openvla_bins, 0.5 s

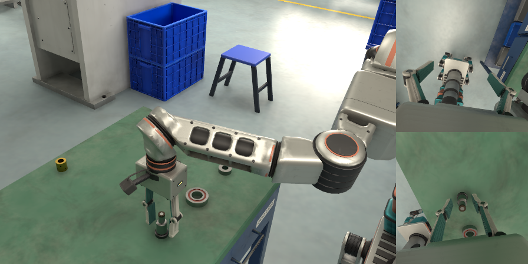R -86 215 889, -5 83 56, -83 -34 44, 56. L 480 143 574, -5 83 56, -83 -34 44, 144. Camera 718, 5 -83 -56

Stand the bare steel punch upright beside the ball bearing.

131 75 92 128 128 128 100 128 128 128 128 128 128 255
